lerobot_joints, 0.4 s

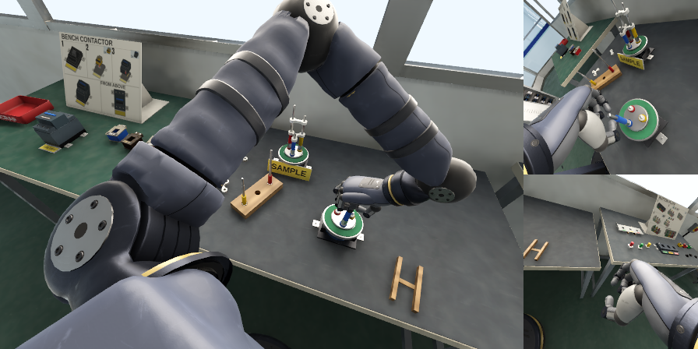R joints 26 132 -48 131 135 -19 -6, 360 -399 242, 0 26 -97, 100 0 0, 11, tips 17 28 106, 18 66 108, 6 43 74, -10 40 66, -21 39 59. L joints 114 14 -130 100 105 -92 172, 471 157 149, 0 0 -100, 17 -99 0, 8, tips 18 -31 107, 18 -64 108, 6 -43 74, -10 -40 66, -21 -39 60. Torso joints 675. Base. Head 50 47. Camera 102 61 606, 44 52 -73, 76 -65 0
{"right_j1.pos": 25.7, "right_j2.pos": 131.8, "right_j3.pos": -47.7, "right_j4.pos": 130.6, "right_j5.pos": 134.9, "right_j6.pos": -19.3, "right_j7.pos": -6.2, "right_grip.pos": 12, "right_thumb_x.pos": 16.7, "right_thumb_y.pos": 28.5, "right_thumb_z.pos": 105.8, "right_index_x.pos": 17.6, "right_index_y.pos": 65.7, "right_index_z.pos": 107.6, "right_middle_x.pos": 6.3, "right_middle_y.pos": 43.4, "right_middle_z.pos": 74.2, "right_ring_x.pos": -9.8, "right_ring_y.pos": 39.7, "right_ring_z.pos": 65.8, "right_little_x.pos": -21.3, "right_little_y.pos": 39.0, "right_little_z.pos": 59.2, "left_j1.pos": 113.8, "left_j2.pos": 14.2, "left_j3.pos": -129.6, "left_j4.pos": 100.1, "left_j5.pos": 105.5, "left_j6.pos": -91.9, "left_j7.pos": 172.2, "left_grip.pos": 8, "left_thumb_x.pos": 17.9, "left_thumb_y.pos": -30.9, "left_thumb_z.pos": 106.6, "left_index_x.pos": 17.5, "left_index_y.pos": -63.9, "left_index_z.pos": 108.3, "left_middle_x.pos": 6.0, "left_middle_y.pos": -43.3, "left_middle_z.pos": 73.7, "left_ring_x.pos": -9.8, "left_ring_y.pos": -40.3, "left_ring_z.pos": 65.8, "left_little_x.pos": -21.3, "left_little_y.pos": -38.8, "left_little_z.pos": 59.7, "t1.pos": 675.0, "forward.pos": 0.0, "left.pos": 0.0, "turn_left.pos": 0.0, "pan.pos": 49.6, "tilt.pos": 46.9}

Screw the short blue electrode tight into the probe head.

{"right_j1.pos": 25.4, "right_j2.pos": 131.9, "right_j3.pos": -47.5, "right_j4.pos": 130.7, "right_j5.pos": 134.9, "right_j6.pos": -19.1, "right_j7.pos": -6.0, "right_grip.pos": 11, "right_thumb_x.pos": 16.9, "right_thumb_y.pos": 28.6, "right_thumb_z.pos": 105.8, "right_index_x.pos": 17.5, "right_index_y.pos": 66.0, "right_index_z.pos": 107.5, "right_middle_x.pos": 6.3, "right_middle_y.pos": 43.4, "right_middle_z.pos": 74.3, "right_ring_x.pos": -9.8, "right_ring_y.pos": 39.8, "right_ring_z.pos": 65.1, "right_little_x.pos": -21.1, "right_little_y.pos": 38.9, "right_little_z.pos": 59.2, "left_j1.pos": 113.7, "left_j2.pos": 14.3, "left_j3.pos": -129.6, "left_j4.pos": 100.1, "left_j5.pos": 105.3, "left_j6.pos": -91.9, "left_j7.pos": 172.0, "left_grip.pos": 1, "left_thumb_x.pos": 17.9, "left_thumb_y.pos": -34.9, "left_thumb_z.pos": 106.6, "left_index_x.pos": 18.5, "left_index_y.pos": -57.9, "left_index_z.pos": 108.3, "left_middle_x.pos": 5.7, "left_middle_y.pos": -43.9, "left_middle_z.pos": 74.0, "left_ring_x.pos": -9.8, "left_ring_y.pos": -40.3, "left_ring_z.pos": 65.7, "left_little_x.pos": -20.6, "left_little_y.pos": -38.9, "left_little_z.pos": 59.1, "t1.pos": 675.0, "forward.pos": 0.1, "left.pos": 0.0, "turn_left.pos": 0.0, "pan.pos": 49.5, "tilt.pos": 46.9}
